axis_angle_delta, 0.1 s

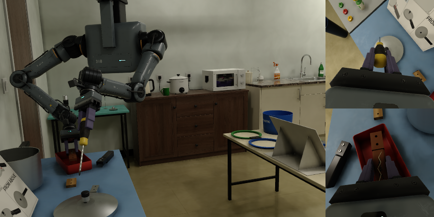R 324 -154 64, 61 36 -71, 51 -86 0, 34. L 697 123 288, 61 11 -79, -29 -89 -35, 29. Base. Camera 1608 592 513, -96 -20 -17, -20 98 -4

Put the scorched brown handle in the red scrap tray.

right position: 0.0 -0.1 -2.0; rotation: 0.02 0.00 1.00 2.6; gripper: 2.4
left position: 0.0 0.0 0.0; rotation: 0.47 -0.86 -0.19 0.1; gripper: 0.0
base: 0.0 0.0 0.0
